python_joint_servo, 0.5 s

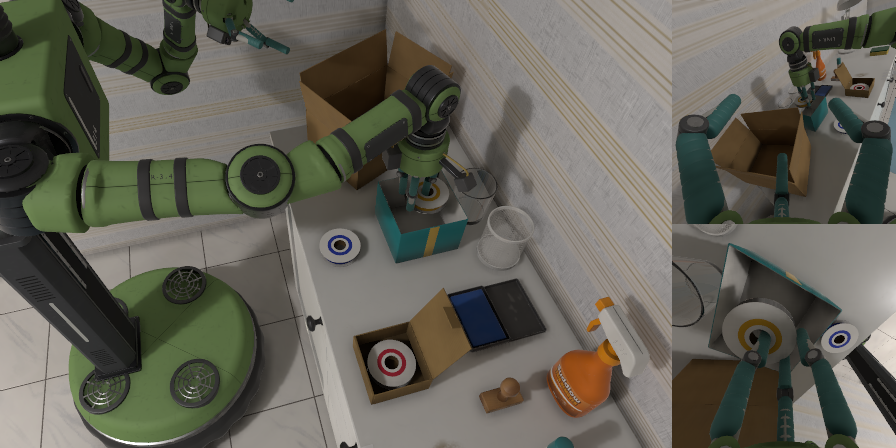R joints 83 14 -60 38 -117 101 49, 636 -197 120, 0 0 -100, -50 -87 0, 33. L joints 28 23 -7 143 -127 72 14, 464 61 319, 68 -73 -11, -72 -69 12, 102. Torso joints 672. Camera 346 -724 818, 16 58 -80, 96 -27 0
right.servo_j([1.446, 0.246, -1.042, 0.659, -2.047, 1.769, 0.856])
right.gripper.move(0.033)
left.servo_j([0.490, 0.397, -0.120, 2.494, -2.217, 1.261, 0.236])
left.gripper.move(0.102)
torso.move(0.672)

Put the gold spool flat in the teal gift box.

right.servo_j([1.322, 0.233, -1.074, 0.617, -2.066, 1.616, 0.836])
right.gripper.move(0.028)
